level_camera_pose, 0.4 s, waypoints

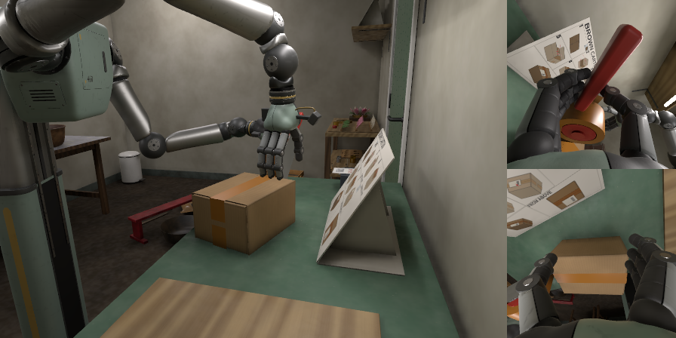R 72 199 783, 5 100 8, -60 10 -79, 110, tips 0 -65 145, 23 62 146, 0 63 146, -23 63 147. L 122 178 1129, 79 0 -61, -17 -96 -22, 18, tips 0 18 145, 23 -10 145, 0 -18 147, -23 -27 149. Base. Camera 427, -1 26 97, 100 3 0
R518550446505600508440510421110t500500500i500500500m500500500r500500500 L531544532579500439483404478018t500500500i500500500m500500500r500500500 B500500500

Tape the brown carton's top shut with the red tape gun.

Rm500501500 L529548530579500439483404478003t500475488i500503499m500516494r500530489
